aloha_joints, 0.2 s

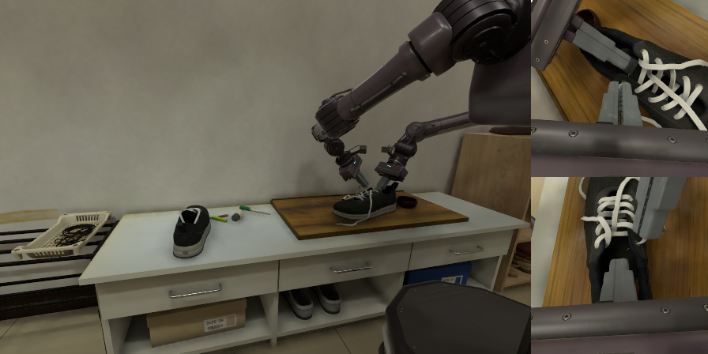R joints 62 24 -88 69 -52 13 -151, 496 15 507, -11 60 -79, 98 18 0, 0. L joints 49 27 -56 60 -74 7 140, 521 62 533, -11 -68 -73, -58 64 -51, 2. Torso joints 470. Base. Camera -331 704 808, 94 -25 -25, -25 -97 2
[0.855, 0.477, -0.974, 1.047, -1.284, 0.118, 2.439, 0.02, 1.078, 0.422, -1.540, 1.196, -0.909, 0.231, -2.641, 0.00, 0.470, 0.000, 0.000, 0.000]

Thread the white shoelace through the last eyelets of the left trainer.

[0.873, 0.459, -1.001, 0.989, -1.296, 0.163, 2.514, 0.04, 1.077, 0.420, -1.541, 1.192, -0.907, 0.232, -2.644, 0.00, 0.471, 0.000, 0.000, 0.000]
